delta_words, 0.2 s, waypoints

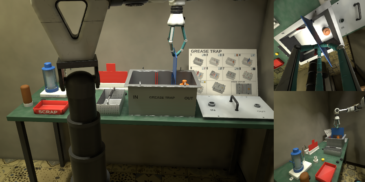R 191 303 1207, -1 100 -4, 45 -3 -89, 0, tips 0 -4 197, 7 5 199, -3 2 199. Base. Camera 610, -1 39 92, 100 1 0

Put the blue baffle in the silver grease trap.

R down 26 tipnear 1 open 44t500523489i466480481m533481480 B500500500
